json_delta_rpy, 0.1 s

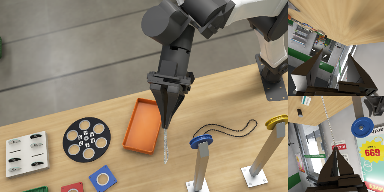R 432 22 1210, 26 87 -42, -95 30 3, 4. L 272 297 959, 91 -3 -41, -6 98 -21, 75. Camera 428 311 1805, 7 -51 -85, -99 3 -10

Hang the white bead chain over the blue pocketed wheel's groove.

{"right": {"position": {"x": -2.7, "y": 3.9, "z": -0.6}, "rotation": {"roll": -0.1, "pitch": 0.2, "yaw": 0.1}}}
